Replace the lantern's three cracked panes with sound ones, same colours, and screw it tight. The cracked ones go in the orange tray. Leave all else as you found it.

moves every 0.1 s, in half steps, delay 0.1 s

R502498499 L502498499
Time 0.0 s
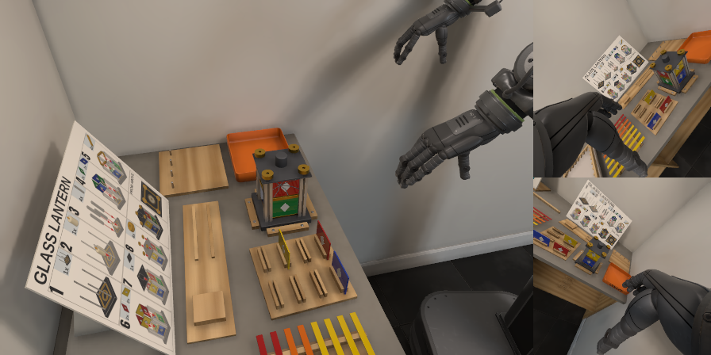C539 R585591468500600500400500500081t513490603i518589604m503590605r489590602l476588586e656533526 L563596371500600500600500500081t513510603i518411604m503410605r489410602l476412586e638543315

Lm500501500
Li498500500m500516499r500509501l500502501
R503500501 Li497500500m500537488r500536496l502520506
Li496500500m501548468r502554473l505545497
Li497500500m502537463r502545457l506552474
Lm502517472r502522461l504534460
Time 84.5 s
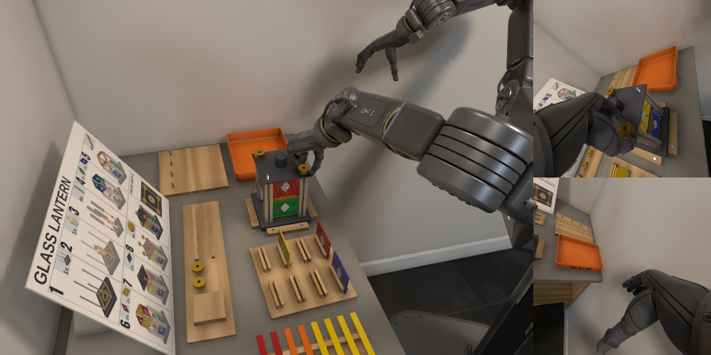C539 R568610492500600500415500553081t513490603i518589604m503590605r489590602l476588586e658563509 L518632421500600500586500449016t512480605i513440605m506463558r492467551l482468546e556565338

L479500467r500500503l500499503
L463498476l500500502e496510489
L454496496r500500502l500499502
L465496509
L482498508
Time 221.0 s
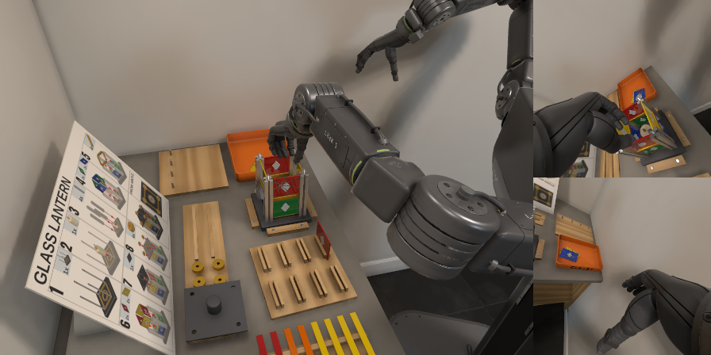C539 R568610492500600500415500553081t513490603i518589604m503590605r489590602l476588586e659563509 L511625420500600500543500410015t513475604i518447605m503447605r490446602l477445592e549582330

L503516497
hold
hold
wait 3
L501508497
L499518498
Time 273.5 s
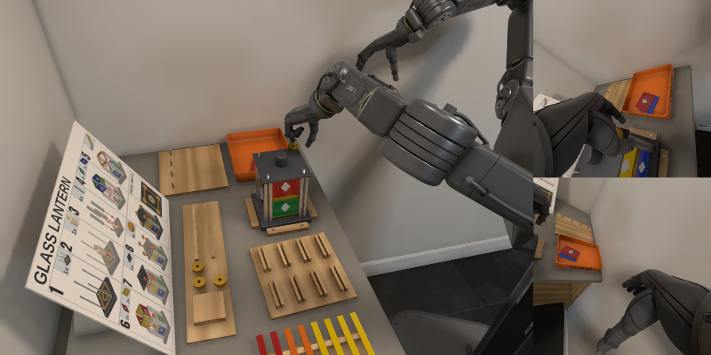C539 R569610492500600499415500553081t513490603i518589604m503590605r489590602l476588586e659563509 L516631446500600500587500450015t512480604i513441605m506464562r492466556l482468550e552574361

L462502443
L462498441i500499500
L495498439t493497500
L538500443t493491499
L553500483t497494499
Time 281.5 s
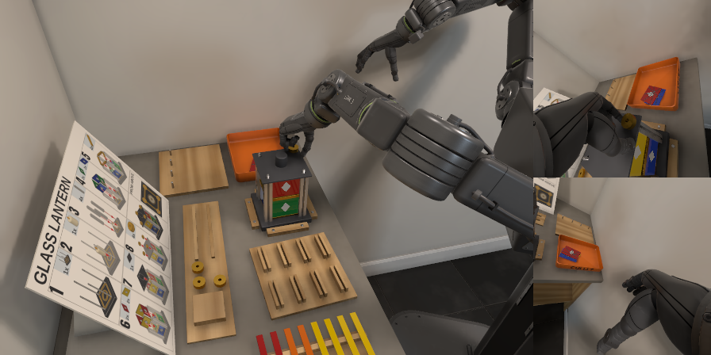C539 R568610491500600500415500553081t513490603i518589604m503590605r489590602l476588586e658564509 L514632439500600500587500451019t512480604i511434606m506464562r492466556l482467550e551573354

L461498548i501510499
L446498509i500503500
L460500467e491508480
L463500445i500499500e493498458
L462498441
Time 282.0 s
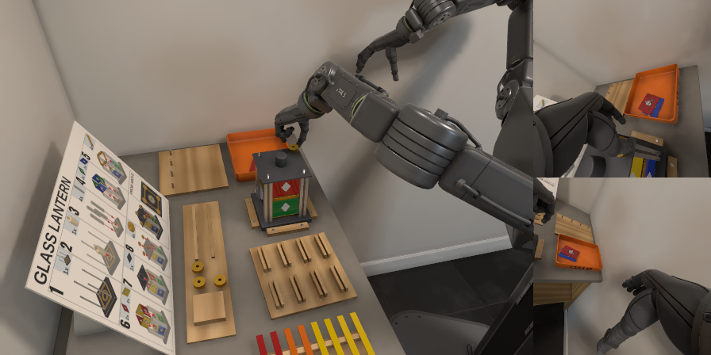C539 R568610492500600499415500553081t513490603i518589604m503590605r489590602l476588586e658563509 L511632446501600500587499450015t515481604i513442605m506464562r492466556l482467550e551577361

L497500438t493498500
L537500439t490492499
L551500481t493492499
L540498527t497498500
L543498553t500499500e508494550
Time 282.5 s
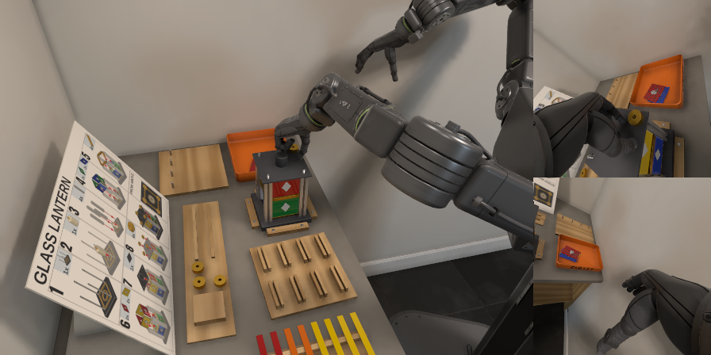C539 R567610491500600500415500553081t513490603i518589604m503590605r489590602l476588586e658563509 L512632435500600500587500450016t513481604i513441605m506464562r492466556l482467550e551574350

L545498555t501501500e510492551
L510498558i502507500e505506555
L462498550i502510499e498528558
L447498511i500504500
L459502465i500501500
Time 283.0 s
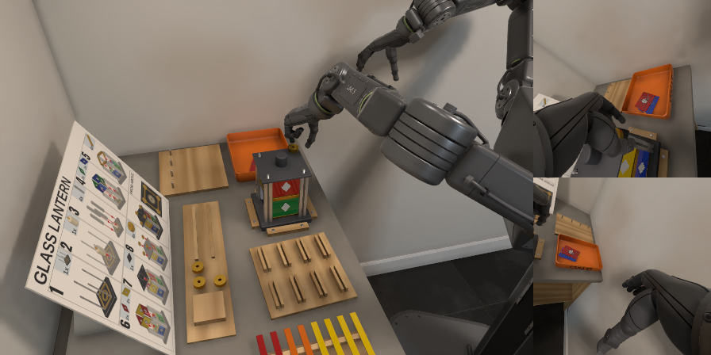C539 R569610492500600500415500553081t513490603i518589604m503590605r489590602l476588586e659563509 L515631447500600500587500450016t512481604i513441605m506464562r492466556l482467550e552574361

L462500443i499499500
L458498442i500499500
L478500451t493499500
L508502460t486499500i500497500
L527502487t486495499
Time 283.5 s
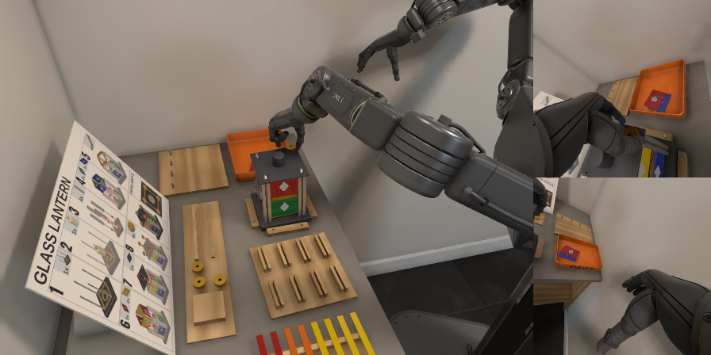C539 R569610492500600499415500553081t513490603i518589604m503590605r489590602l476588586e659563509 L508631440500600500587500450023t524488605i513441605m506464562r492466556l482467550e550577356

L536500520i500497500e509486520
L528498529t499500500
L517496520t502500500
hold
hold
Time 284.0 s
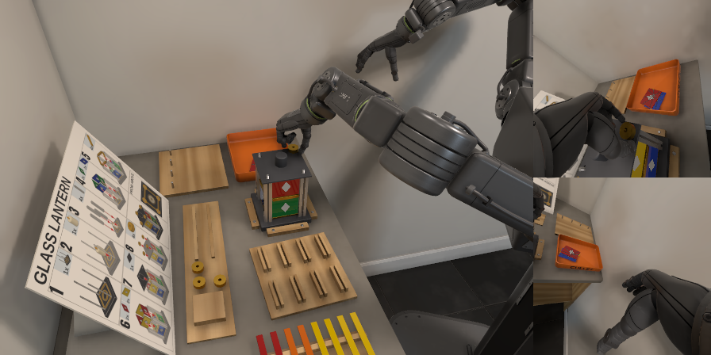C539 R568610492500600499415500553081t513490603i518589604m503590605r489590602l476588586e659563509 L512632441500600500587500450020t511483604i513438605m506464562r492466556l482467550e551574356

hold
hold
hold
L504498501
hold
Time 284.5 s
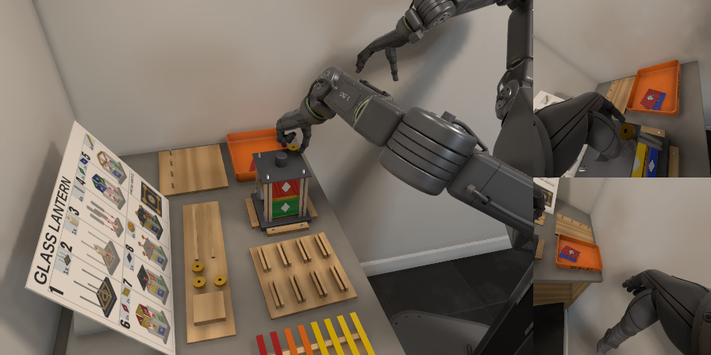C539 R568610492500600500415500553081t513490603i518589604m503590605r489590602l476588586e659563509 L512632441500600500587500450020t512483604i513438605m506464562r492466556l482467550e551575356

hold
hold
L502480499
L502460499t500502500i500499500
L498436492
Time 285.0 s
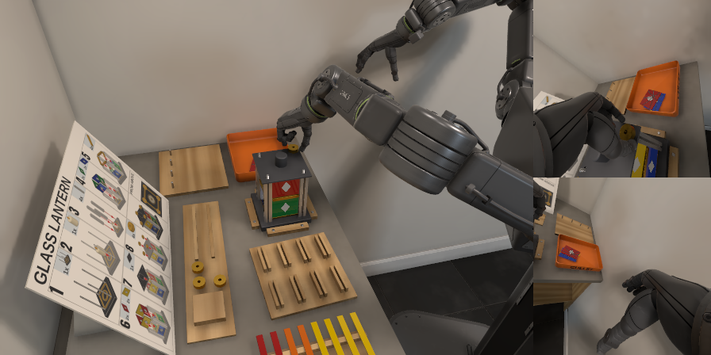C539 R568610492500600500415500553081t513490603i518589604m503590605r489590602l476588586e658563509 L512630442500600500587500450020t512483604i513438605m506464562r492466556l482467550e551574357

L491428478i500499500
L479440454
L464466430e500492448
L451496407
L439514390
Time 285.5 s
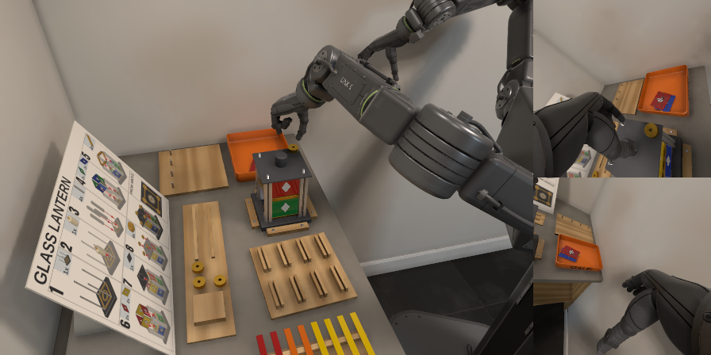C539 R568610492500600499415500553081t513490603i518589604m503590605r489590602l476588586e658563509 L508619434500600500587500450022t512485604i513437605m506464562r492466556l482467550e552571351

L434524381
L432528377e495530415
L432528377e499530420
L433528379e501532426
L433530379e500540430
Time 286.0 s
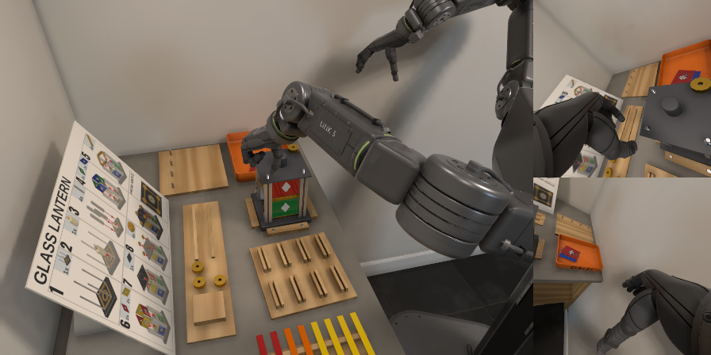C539 R568610492500600499415500553081t513490603i518589604m503590605r489590602l476588586e659564509 L494624409500600500587500450022t512485604i513437605m506464562r492466556l482467550e551576332

L434536381e502542436
L437548384e503546444
L441562391e502548453
L448584405e498556463
L457600421e494556475
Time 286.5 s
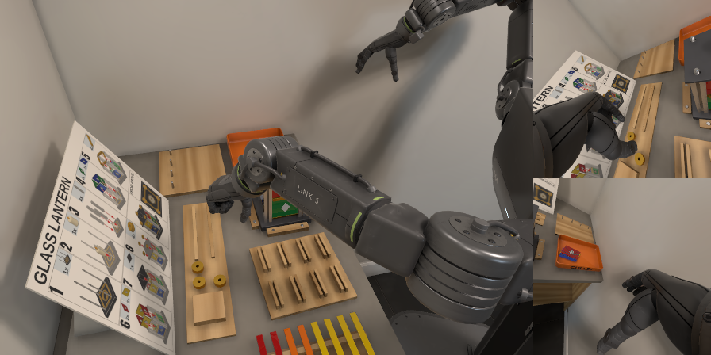C539 R568610491500600500415500553081t513490603i518589604m503590605r489590602l476588586e659564509 L480634384500600500587500450022t512485604i513437605m506464562r492466556l482467550e551585318

L469616443e491558486
L481620460e488558496
L491602478e490548501
L496574489
L501540496
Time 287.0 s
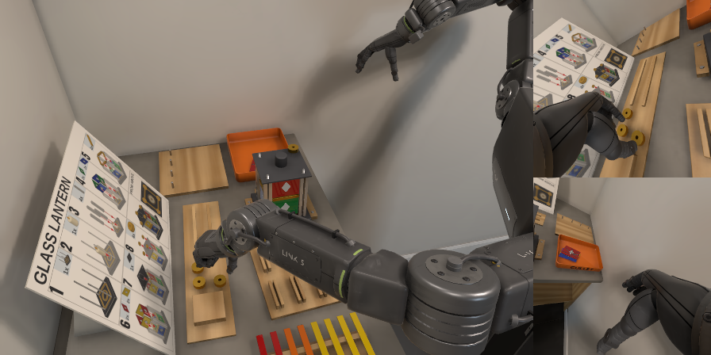C539 R568610491500600500415500553081t513490603i518589604m503590605r489590602l476588586e659564509 L474658374501600500587500450022t512485604i513437605m506464562r492466556l482467550e550597315

hold
hold
hold
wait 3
L501510497
L501522496
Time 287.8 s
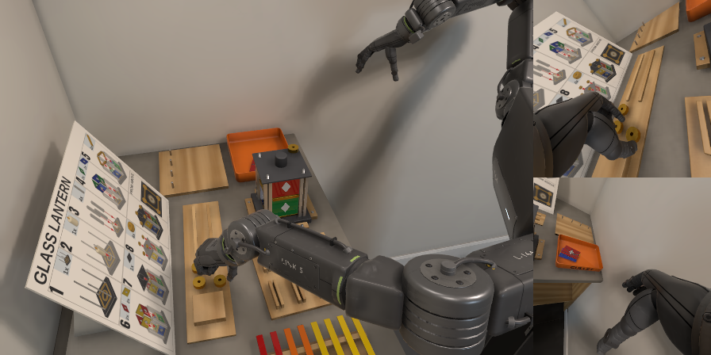C539 R568610491500600500415500553081t513490603i518589604m503590605r489590602l476588586e659563509 L474662374500600500587500450022t512485604i513437605m506464562r492466556l482467550e549600315

L501530496
L501528497
L502518499
hold
hold
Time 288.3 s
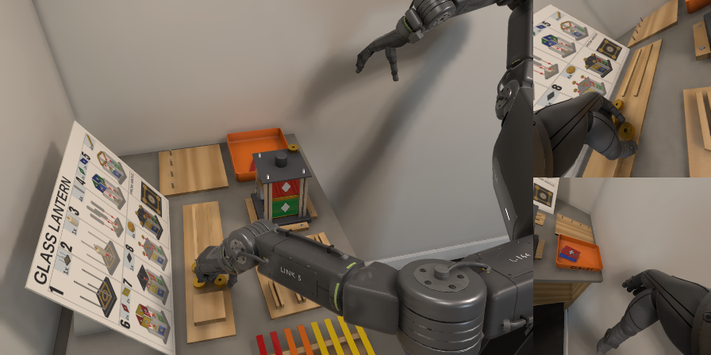C539 R568610491500600500415500553081t513490603i518589604m503590605r489590602l476588586e659563509 L473667373500600500587500450022t512485604i513437605m506464562r492466556l482467550e549602315

hold
Lt500497500i500503500
Lt500495500i500505500
hold
Lt500496500i500505500
Lt500497500i500505500
Li500505500
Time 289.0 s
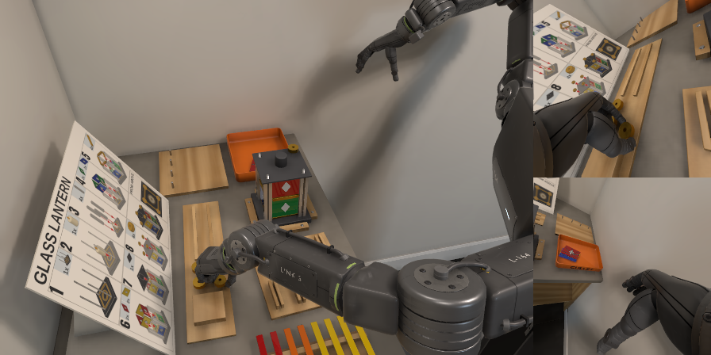C539 R568610491500600500415500553081t513490603i518589604m503590605r489590602l476588586e659563509 L473667373500600500587500450014t513480604i513442605m506464562r492466556l482467550e549602315

Lt500497501i500501500
Lt500498500i500503499
Lt501492499i501508498m500500498r500500498l501499499
Lt501488496i502514496m500500497l501500498
Lt501488496r500500497
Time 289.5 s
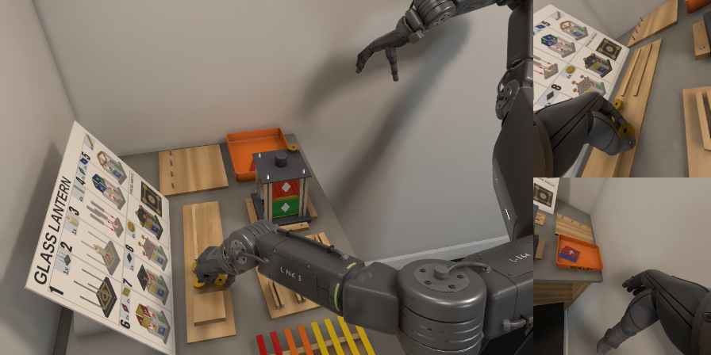C539 R568610491500600500415500553081t513490603i518589604m503590605r489590602l476588586e659563509 L473667373500600500587500450012t513479605i513445605m506464561r492466555l482467549e549602315

Lt501486496i502514496m500500497l501500498
Lm500500497r500500498l501500498
Lr500500498
Lm500500497r500500498l500500498
hold
L502496499m500500497r500500498l500500498
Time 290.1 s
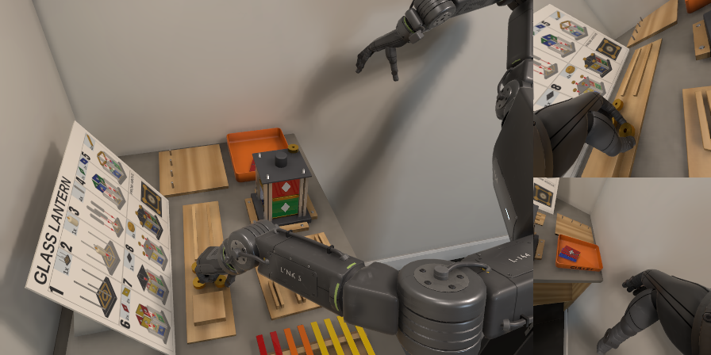C539 R568610491500600500415500553081t513490603i518589604m503590605r489590602l476588586e659563509 L473667373500600500587500450011t513478604i513445605m506463557r492466551l483467546e549602315

L502484499
L503464501500498500500
L506432504500492500500m500499499r500499498l500499499e504462501
L510406511500484500500
L519390527500476500500
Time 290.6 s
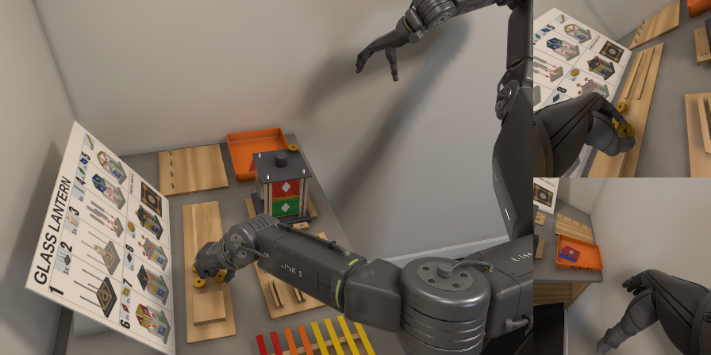C539 R568610491500600500415500553081t513490603i518589604m503590605r489590602l476588586e659563509 L473662374500600500587500451011t513478604i513445605m506463554r492466549l482467544e549600315

L529388545500472500500
L540398565500470500500
L547412579500470500500e501436548
L553424590500472500500e499438561
L556428593500472500500e500440570
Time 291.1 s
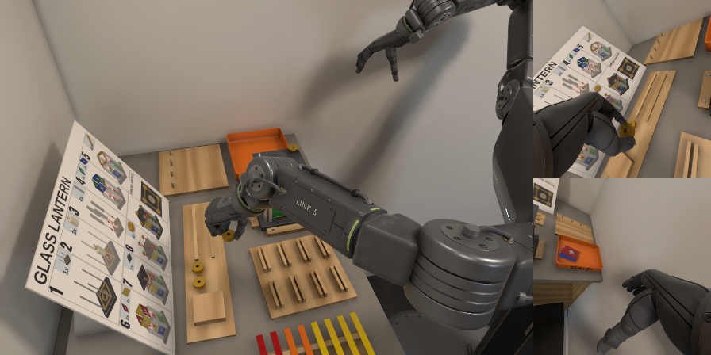C539 R568610491500600500415500553081t513490603i518589604m503590605r489590602l476588586e659563509 L480640384500600501595500469011t513478604i513445605m506462553r492466548l482466544e551586319

L559430596500474500500e501444575
L559432596500474500500
L558434593500474500500
L554440588500474500500
L545458574500476500500e513462580
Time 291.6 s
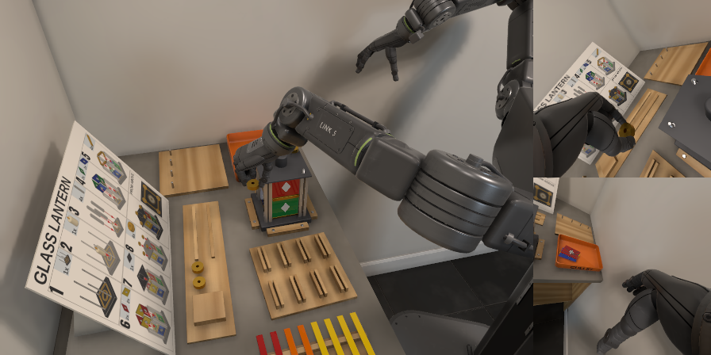C539 R568610492500600500415500553081t513490603i518589604m503590605r489590602l476588586e658563509 L491626404500600500599500489011t513478604i513445605m506462553r492466548l482466544e551574335

L534480554500480500500e517464570
L523506532500484500500e512478551
L511520515500488500500e504494532
L506520504
hold
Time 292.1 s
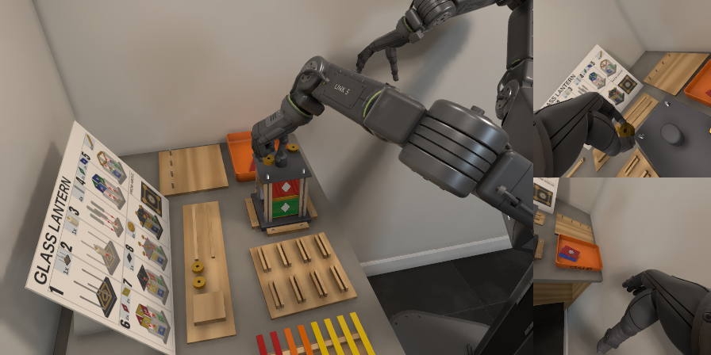C539 R568610492500600500415500553081t513490603i518589604m503590605r489590602l476588586e658563509 L498622416500600500600500504011t513478604i513445605m506462553r492466548l482466544e554568348

hold
hold
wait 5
L501500496
hold
hold
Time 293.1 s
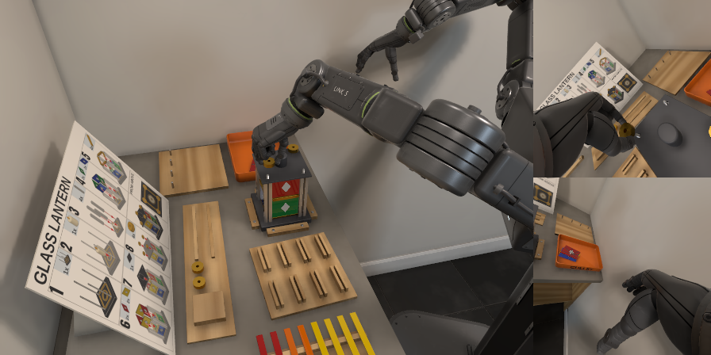C539 R568610492500600500415500553081t513490603i518589604m503590605r489590602l476588586e659564509 L498624416500600500600500505011t513478604i513445605m506462553r492466548l482466544e554568349

hold
L499508496
L496518495
L496526495
L499526496
L501516497
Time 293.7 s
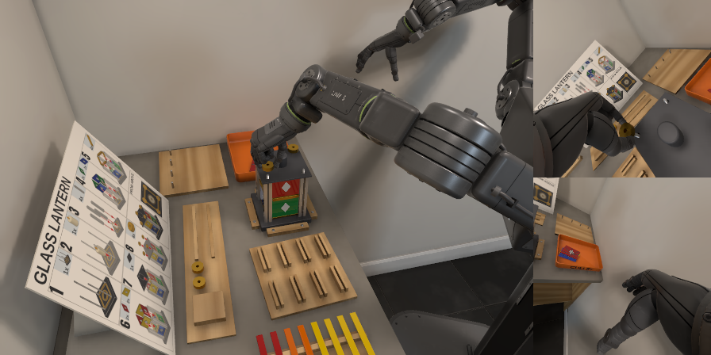C539 R568610492500600500415500553081t513490603i518589604m503590605r489590602l476588586e659564509 L497626416500600500600500505011t513478604i513445605m506462553r492466548l482466544e553569349

hold
hold
hold
L501500497
L501502497
L501504497
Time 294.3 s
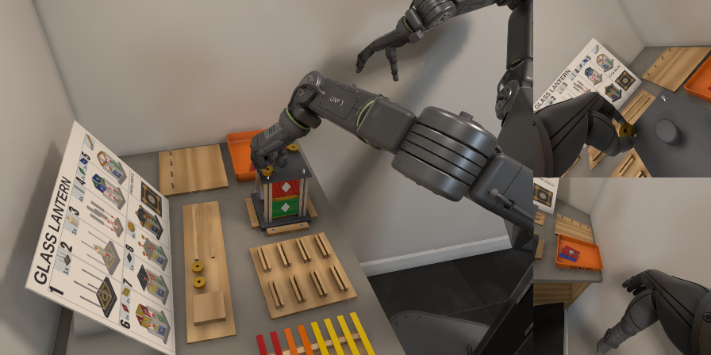C539 R568610492500600500415500553081t513490603i518589604m503590605r489590602l476588586e659564509 L497629416500600500600500505011t513478604i513445605m506462553r492466548l482466544e552570349

L501506497500498500500
L501508497
L501510497
L501508497
L501506497
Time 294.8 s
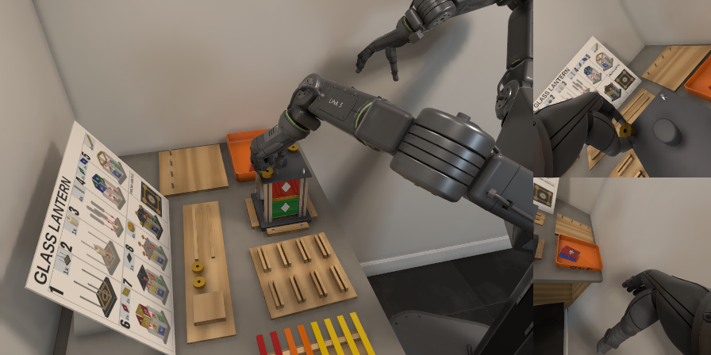C539 R568610492500600500415500553081t513490603i518589604m503590605r489590602l476588586e659564509 L497630416500600500600500506011t513478604i513445605m506462553r492466548l482466544e552571349

hold
hold
L501498497500516500500t501478493i503520493r499499499l500499499
L501498497500532500500t502471488i505527488
L501498497502544499500
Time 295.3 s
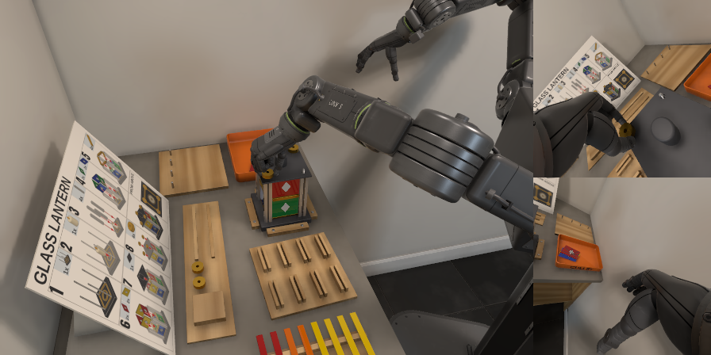C539 R568610492500600500415500553081t513490603i518589604m503590605r489590602l476588586e658563509 L497631416500600500600500504011t513478604i513446605m506462553r492465548l482466544e552572349

L501498497502548499500t502470488i505528487r500499500e496510461
L501500497502550499500
L502500499501550502500
L502500499501548502500
L501500497500546500500
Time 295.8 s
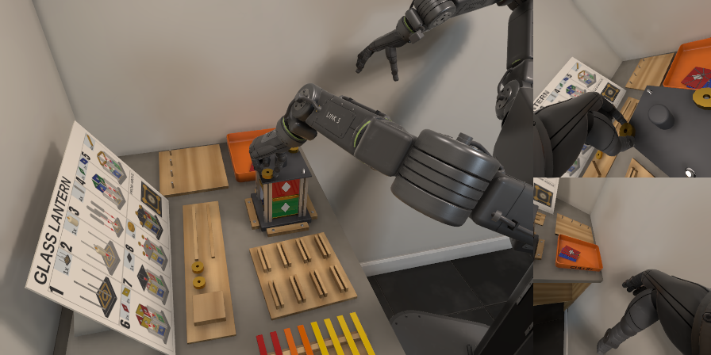C539 R568610492500600500415500553081t513490603i518589604m503590605r489590602l476588586e658564509 L497631416500600500595500470011t512478604i514446605m506462553r491464547l482465543e551574341

L501500497500532500500
Lt503477492i503521492
Lt501492498i501507498
Lt500501500i498499500
Lt502502500i493498500
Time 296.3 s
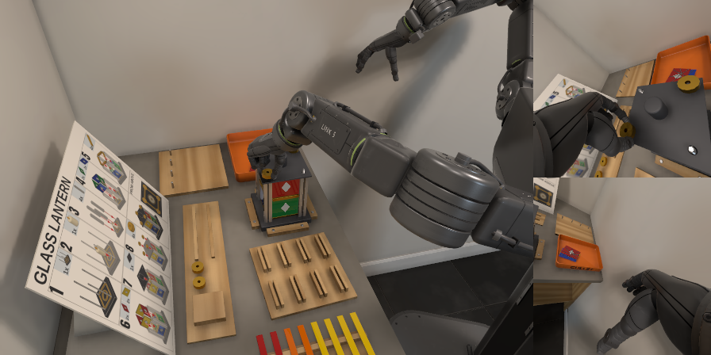C539 R568610491500600500415500553081t513490603i518589604m503590605r489590602l476588586e658564509 L497631416500600500587500451010t509478604i521447606m506462553r491464547l482465543e550577336

Lt502502500i497498500
Lt502502500i499498500
L501498497t502503500i500497500
hold
Lt501501500m500500502r500500501l500500501
Lt500499500i499499500m500500505l500501503
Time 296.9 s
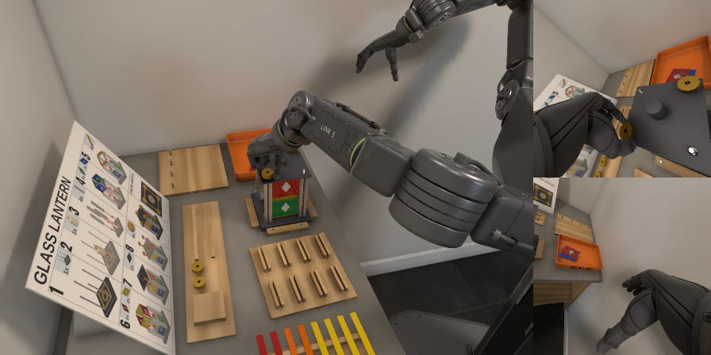C539 R568610492500600500415500553081t513490603i518589604m503590605r489590602l476588586e659564509 L497631416500600500587500451018t512483604i514442606m506462553r491464547l482465543e550577337

L500498494t501498500r500502505
L491498480m500500505r500501503l501502504
L486500463m499500504l500500503e503502476
L503500453m499501504r500500502
L526498458t500499500l500500502
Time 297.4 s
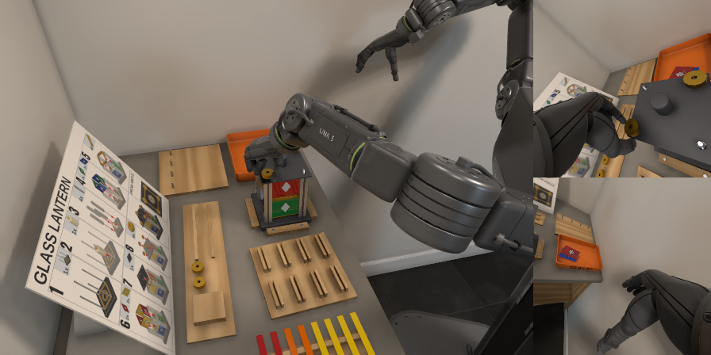C539 R568610492500600500415500553081t513490603i518589604m503590605r489590602l476588586e659564509 L496631413500600500587500451017t513481604i513441606m505463560r492465551l482467547e550577335

L532498496
L524498534r500500502
L531500555l501500501
L540500558r500500502e499488542
L511500560i502508499e494498552
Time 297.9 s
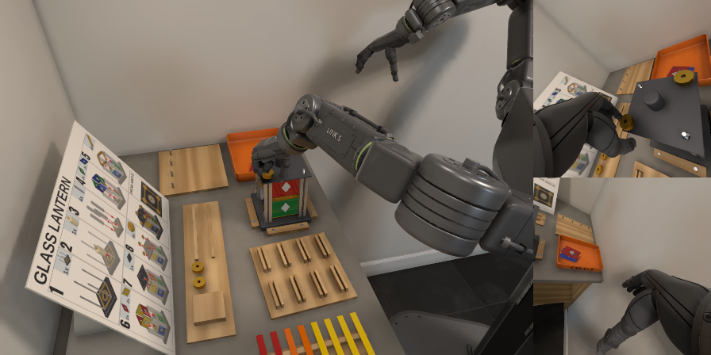C539 R567610491500600500415500553081t513490603i518589604m503590605r489590602l476588586e658563509 L500631415500600500587500451020t513481604i511432606m505464562r492466554l482467549e551576333

L466496551500502500500i502511498e486516561
L449496512i500504499e485522532
L460502469i499500500e494516487
L460502443e497514465
L462500441e498514467
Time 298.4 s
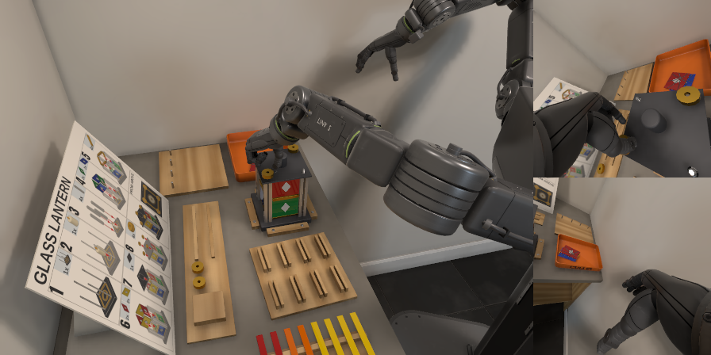C539 R568610492500600499415500553081t513490603i518589604m503590605r489590602l476588586e659563509 L496631420500600500587500450016t518481604i513441605m505464562r492466555l482467550e549577341

L497500438t493498500e507502451
L538502443t490491499e518486439
L551502483t495493499
L542498526t498498500
L542496551
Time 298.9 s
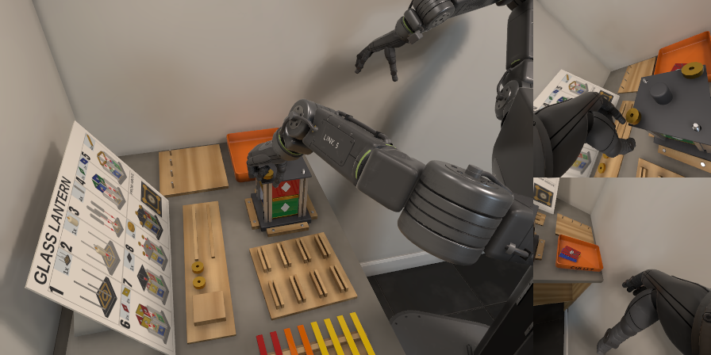C539 R568610491500600500415500553081t513490603i518589604m503590605r489590602l476588586e658563509 L498631410500600500587501450015t511480604i512441605m505464562r492466555l482467550e551576331

L543498555t501501500i501501500
L509498560i502508499
L464498552i502512499
L449498510i501504499e488518533
L462502468i500501500
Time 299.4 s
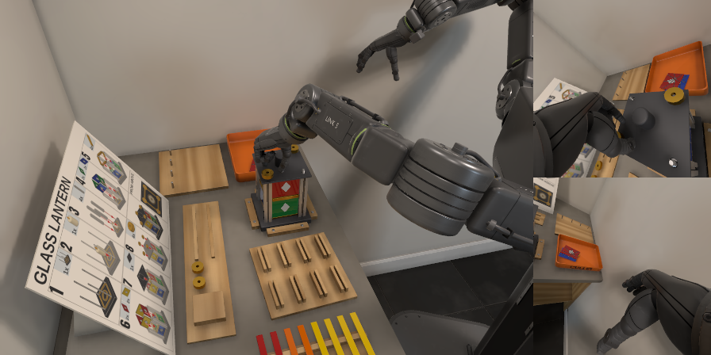C539 R569610492500600500415500553081t513490603i518589604m503590605r489590602l476588586e659564509 L499631422500600500587500450015t512480604i513441605m505464562r492466555l482467550e550576340

L463500445
L462498441
L495500439t493498500
L538502441t492491499e518486439
L553502483t496494499
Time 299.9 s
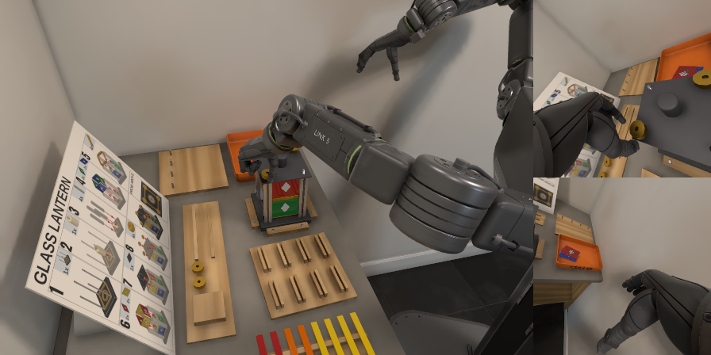C539 R568610492500600500415500553081t513490603i518589604m503590605r489590602l476588586e658563509 L494631412500600500587500450018t514483605i513441605m505464562r492466555l482467550e549579335

L543498528t499498500
L543496553
L544498557i500501500
L511498560
L464496550i502512499e485516564
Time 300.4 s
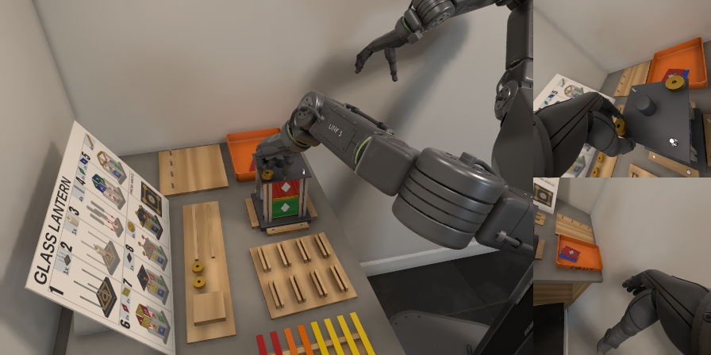C539 R567610492500600500415500553081t513490603i518589604m503590605r489590602l476588586e658564509 L503632418500600500587500450018t512480604i512435606m505464562r492466555l482467550e551575335

L447498511i501504500e488518533
L460502469i500501500e496510489
L463502445
L462498441
L496500436t493498500
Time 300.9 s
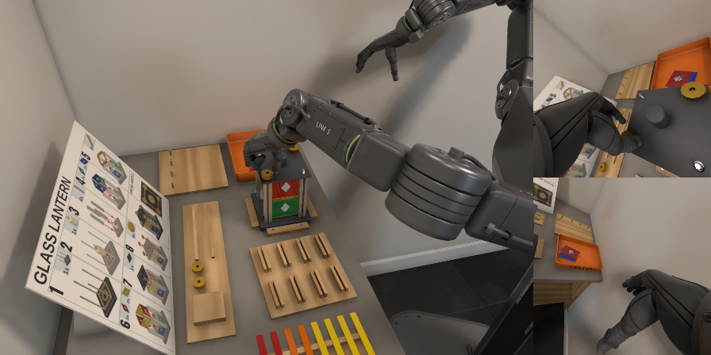C539 R568610492500600499415500553081t513490603i518589604m503590605r489590602l476588586e659563509 L495631418500600500587500450020t522485605i513441605m505464562r492466555l482467550e549577339

L538502441t490492499
L551502481t495493499
L543498528t499498500e504484518
L543496553
L544498557t501501500
